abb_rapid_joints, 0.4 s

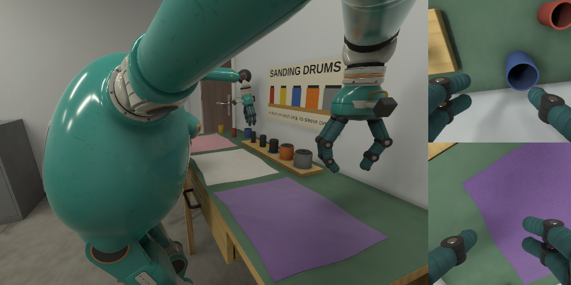R joints 111 102 -91 117 -74 84 61, 394 -380 999, -1 0 -100, -91 42 1, 44, tips 0 -31 145, 12 30 147, -12 30 147. L joints 102 75 -85 91 -82 76 116, 555 308 956, 12 -3 -99, 19 98 0, 56, tips 0 37 145, 12 -36 146, -12 -36 147. Torso joints 451. Base. Camera 28 -640 1160, 31 91 -28, 94 -33 -5
T_ROB_R: MoveAbsJ [110.6,101.8,-91.4,116.7,-74.0,83.9,61.1], vmax, fine, tool0;
T_ROB_R: g_MoveTo 44.3;
T_ROB_R: Set_thumb [0.0,-31.1,145.3];
T_ROB_R: Set_index [11.5,30.5,146.5];
T_ROB_R: Set_middle [-11.5,30.1,146.7];
T_ROB_L: MoveAbsJ [101.6,74.8,-84.6,90.5,-81.6,76.1,116.2], vmax, fine, tool0;
T_ROB_L: g_MoveTo 56.1;
T_ROB_L: Set_thumb [0.0,37.1,145.1];
T_ROB_L: Set_index [11.5,-36.2,146.4];
T_ROB_L: Set_middle [-11.5,-36.0,146.5];
Set_torso [451.2];
Set_base [0.0,0.0,0.0];

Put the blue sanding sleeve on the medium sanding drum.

T_ROB_R: g_MoveTo 44.1;
T_ROB_R: Set_thumb [0.0,-30.8,145.2];
T_ROB_R: Set_index [11.5,30.3,146.4];
T_ROB_R: Set_middle [-11.5,30.2,146.7];
T_ROB_L: MoveAbsJ [96.7,75.5,-85.8,88.6,-84.0,70.8,116.2], vmax, fine, tool0;
T_ROB_L: g_MoveTo 56.8;
T_ROB_L: Set_thumb [0.0,37.0,145.2];
T_ROB_L: Set_index [11.5,-36.5,146.5];
T_ROB_L: Set_middle [-11.5,-36.4,146.6];
